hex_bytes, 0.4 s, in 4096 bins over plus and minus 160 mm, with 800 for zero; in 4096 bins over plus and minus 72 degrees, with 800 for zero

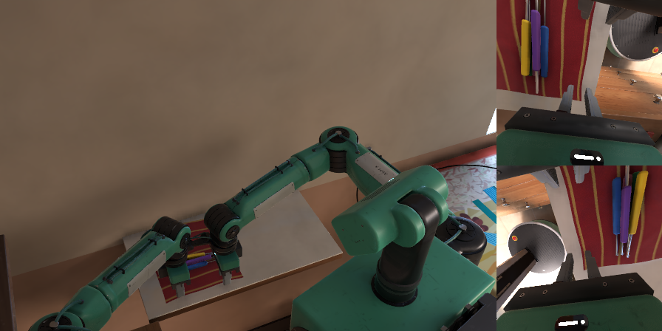R -56 1149 881, 0 100 1, -35 -1 94, 24. L -176 1149 842, 1 100 1, 35 1 -94, 23. Camera 1184, 0 65 76, 100 -1 0

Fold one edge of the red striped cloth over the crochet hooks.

8018688DA800800800C857FA7E48DE800800800CA6
